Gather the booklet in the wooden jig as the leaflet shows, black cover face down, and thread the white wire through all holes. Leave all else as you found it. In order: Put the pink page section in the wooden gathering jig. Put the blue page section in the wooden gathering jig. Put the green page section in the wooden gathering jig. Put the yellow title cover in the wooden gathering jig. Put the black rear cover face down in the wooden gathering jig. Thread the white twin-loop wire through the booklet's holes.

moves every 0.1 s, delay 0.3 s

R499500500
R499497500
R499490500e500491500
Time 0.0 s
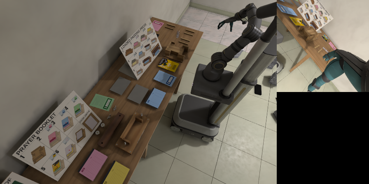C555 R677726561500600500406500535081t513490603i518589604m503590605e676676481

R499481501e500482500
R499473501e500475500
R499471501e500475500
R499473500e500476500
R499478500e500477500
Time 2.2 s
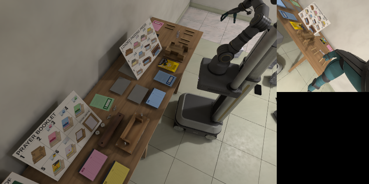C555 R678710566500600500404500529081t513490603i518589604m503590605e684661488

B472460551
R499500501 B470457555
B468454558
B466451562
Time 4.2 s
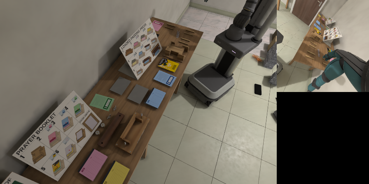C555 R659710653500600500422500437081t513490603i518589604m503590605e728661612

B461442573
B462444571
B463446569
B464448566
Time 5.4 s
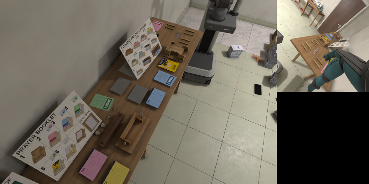C555 R612710682500600500471500404081t513490603i518589604m503590605e692661686

B484479528
B487482523
B490486518
B492490513
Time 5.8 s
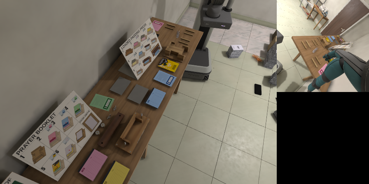C555 R602711684500600500481500402081t513490603i518589604m503590605e680661698

B495494508
hold
hold
hold
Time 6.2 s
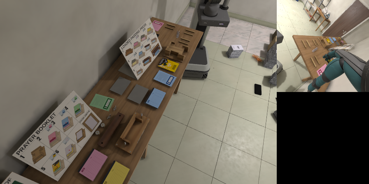C555 R596711685500600500488500401081t513490603i518589604m503590605e674661703

hold
hold
R499499499501501500500
R497496499503504500500
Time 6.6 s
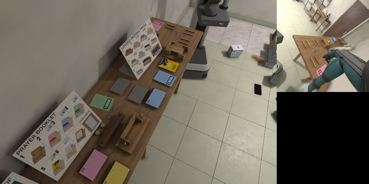C555 R596710685500600500488500401081t513490603i518589604m503590605e673661703

R494490498505509501500e503496492
R491484497509514501500e505493486
R487478495512520502500e506491479
R482473492514527503500e506489472
R477470487514532505500e505488465
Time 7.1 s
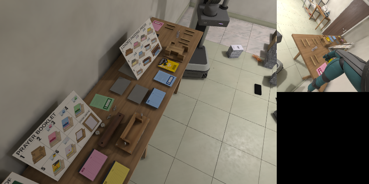C555 R595710685500600502485502401081t513490603i518589604m503590605e674660702

R472470481514536508500e502489459
R467473473513538510500
R462479465511539513500
R456488458507538515500
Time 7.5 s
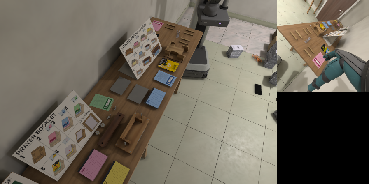C555 R589700683500598520453517413081t513490603i518589604m503590605e676656692

R451500452503536517500e479504451
R447515448498533517500e472510454
R445532446494529517500e467515461
R445547446489526515500e463520464
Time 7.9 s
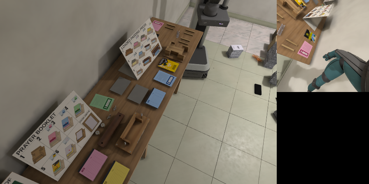C555 R576691672499594534415517449081t513490603i518589604m503590605e674654674

R448560449485523513500e460524470
R454569454480520511500e460526477
R461574459478518508500e461528485
R468574464476517506500e463528491
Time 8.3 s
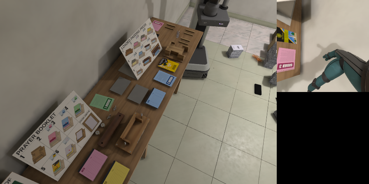C555 R556701652493595530401497486081t513490603i518589604m503590605e662659657

R475570471476515503500e467527496
R482562476477514502500e472525499
R488552482479512500500e477521501
R492540486483510500500e482517502
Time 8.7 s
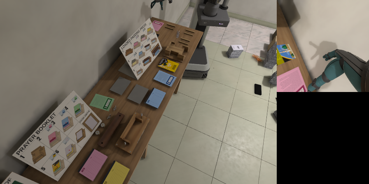C555 R540728635488599506402488514081t513490603i518589604m503590605e647670650

R495528491488507500500e488512503
R498516495493504500500e493507502
hold
R500501499
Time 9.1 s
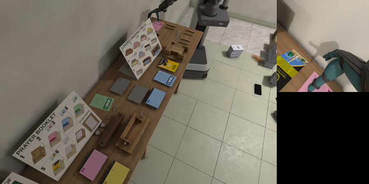C555 R535747628487598484405493531081t513490603i518589604m503590605e637678650

hold
hold
hold
hold
hold
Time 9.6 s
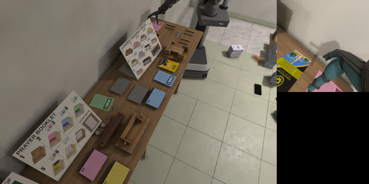C555 R534753625487596476407496536081t513490603i518589604m503590605e636680650

R501499499
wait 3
R500508499t500504501i500497501m500496500
R500517499t500509501i500491501m500490500
R499524498500499500500t500511501i500489501m500488500
R499525498t500513500i500488500m500488500
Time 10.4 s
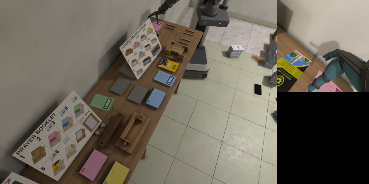C555 R534753625487596476407496536081t513490603i518589604m503590605e636680650

R499524498t500503500i500499500m500499500
R500524498t500505500i500497500m500498500
R500522499m500498500
R500520499t500504500m500495500
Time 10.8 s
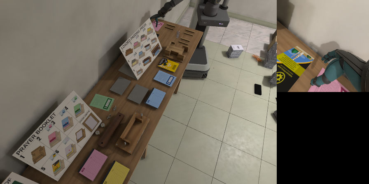C555 R534760625487596476407496536063t513502605i518577606m504577605e634683648

R501517500499500500500i500496500m500495500
R501513501t500504500i500498500m500499500
R503507505t500501500m500499500
R505502510t500501500m500499500
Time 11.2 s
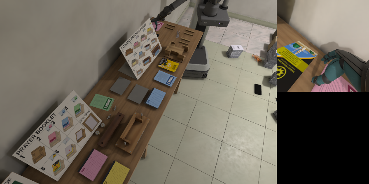C555 R534769624487596476407496535055t513506605i518574606m504573605e632688646

R509501515t500499500i500499500
R511501519
R512501521t499499500
R512501522
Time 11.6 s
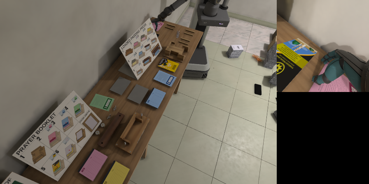C555 R535772627487596475407496535051t513508605i518572606m504572605e632688646

R513501522
R513501521
R513501521m499500501
R511500520
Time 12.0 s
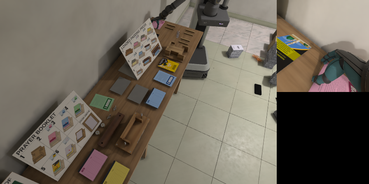C555 R539772634486596475407496535051t513508605i518571606m504571605e634684648

R507494512m499500500
R502487502
R498477496
R498472497500502499500
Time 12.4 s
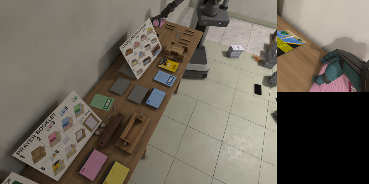C555 R543771642486596475407496536051t513508605i518571606m504571606e636679651

R504476509499515493500
R512485522498529486500
R517491531496538482500
R518492533494541482500e498500504
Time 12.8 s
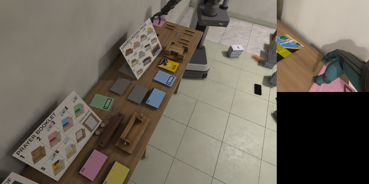C555 R543765642487596475407497536051t513508605i518571606m503571605e638676654

R518492535492542483500
R519492536490542484500
R519493536487542486500
R520493536485542488500
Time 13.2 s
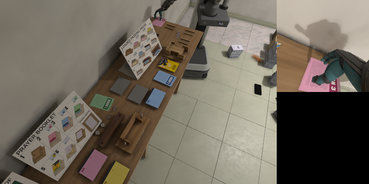C555 R548760651495596474431515570051t513507605i518571606m503571605e639674653

R520493536483542490500
R520492536482541492500
R521493535481541495500
R520494533483539498500
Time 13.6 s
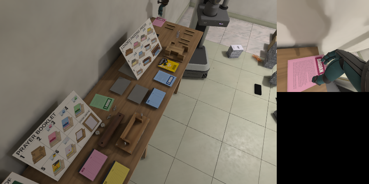C555 R555757664495592462481537591051t513507605i518571606m503571605e637674659

R514495522488527499500
hold
hold
R500500499
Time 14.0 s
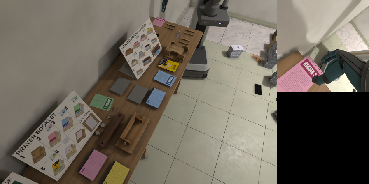C555 R562754679474581447534559574051t513507605i518571606m503571605e639671666

hold
R500503499t500502500i500498500m500497500
R499515498499500501500t500508500i500493500m500492500
R498530497498499502500t500511500i500489500m500488500
R497540496498498502500t500511500i500488500m500488500
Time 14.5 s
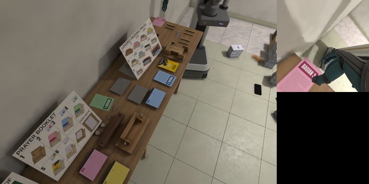C555 R563754680472580446538561570051t513507605i518571606m503571605e639670668

R498541496497498502500t500510500i500494500m500495500
R499533497493499504500t500504500i500494500m500495500
R499524497489500506500t500504500
R498514497489500507500t500503499i500496499m500497499
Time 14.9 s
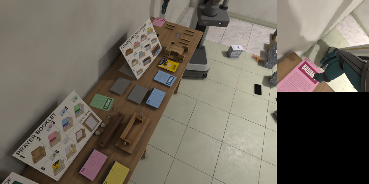C555 R562761679471578445537562569034t513515605i518563606m503562605e636673668

R498508495491500505500t500502500i500499500m500499500
R497503492494500503500
R496500491497501502500
R497496493
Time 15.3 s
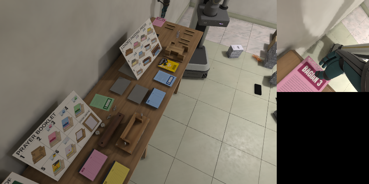C555 R561773678467570436532572562020t513523605i518555605m503555605e633676672

R498492495
R499486497501500499500
R499480496503500498500
R498474495505500497500
